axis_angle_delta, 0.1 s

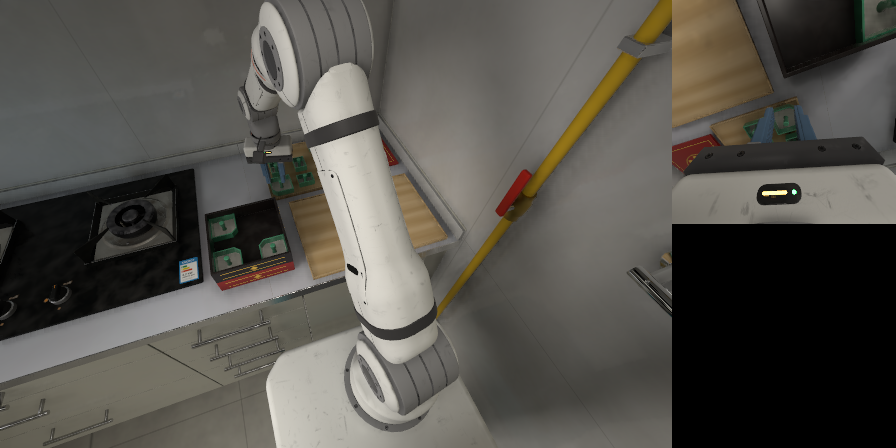R 603 91 111, 0 0 -100, 25 97 0, 28. Base. Camera -6 126 688, 57 -19 -80, -32 -95 0

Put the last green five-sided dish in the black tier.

position: 4.6 -1.2 -0.7; rotation: -0.28 -0.95 -0.15 0.3
